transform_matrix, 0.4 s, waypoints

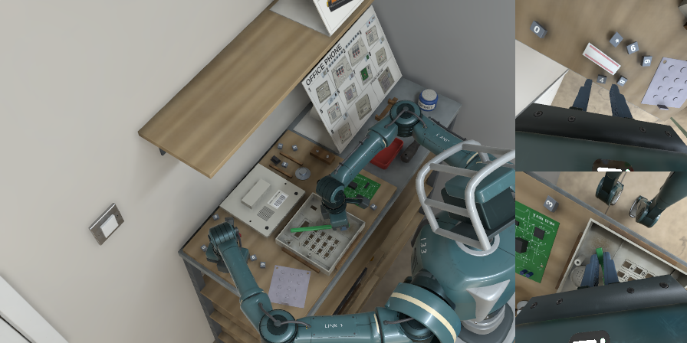R 386 -28 48, -16 -14 -98, -65 76 0, 10. L 565 286 69, 0 -1 -100, -95 -32 1, 33. Base. Camera -26 770 1639, 38 -42 -82, -81 -59 -8
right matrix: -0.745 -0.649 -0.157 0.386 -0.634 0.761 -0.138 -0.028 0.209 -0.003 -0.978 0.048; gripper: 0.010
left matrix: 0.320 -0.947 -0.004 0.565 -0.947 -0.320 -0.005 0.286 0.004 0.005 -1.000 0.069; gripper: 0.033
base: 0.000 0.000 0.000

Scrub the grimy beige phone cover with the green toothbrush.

right matrix: -0.744 -0.649 -0.156 0.373 -0.635 0.760 -0.138 -0.043 0.209 -0.004 -0.978 0.047; gripper: 0.000
left matrix: 0.320 -0.947 -0.004 0.565 -0.947 -0.320 -0.005 0.286 0.003 0.005 -1.000 0.069
